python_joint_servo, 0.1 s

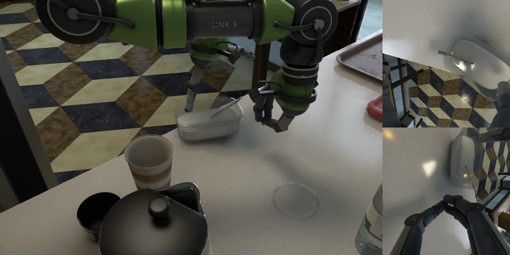R joints -14 34 54 -10 -88 -106, 608 -38 97, -30 41 -86, -41 76 51, 0, tips 0 -5 145, 12 3 146, -12 3 146. L joints -20 9 93 19 -108 73, 506 75 104, 24 25 -94, -64 -69 -34, 126, tips 0 100 129, 12 -100 130, -12 -103 129. Torso joints 836. Camera 544 -625 534, -12 77 -63, 99 14 -2
right.servo_j([-0.251, 0.588, 0.946, -0.177, -1.540, -1.845])
right.gripper.move(0.000)
right.move_thumb(0.000, -0.005, 0.145)
right.move_index(0.012, 0.003, 0.146)
right.move_middle(-0.012, 0.003, 0.146)
left.servo_j([-0.353, 0.164, 1.617, 0.339, -1.892, 1.267])
left.gripper.move(0.126)
left.move_thumb(0.000, 0.100, 0.129)
left.move_index(0.012, -0.100, 0.130)
left.move_middle(-0.012, -0.103, 0.129)
torso.move(0.836)

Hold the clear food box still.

right.move_thumb(0.000, -0.004, 0.144)
right.move_index(0.012, 0.002, 0.145)
right.move_middle(-0.012, 0.002, 0.146)
left.servo_j([-0.321, 0.139, 1.637, 0.414, -1.873, 1.383])
left.move_thumb(0.000, 0.103, 0.126)
left.move_index(0.012, -0.102, 0.128)
left.move_middle(-0.012, -0.102, 0.129)
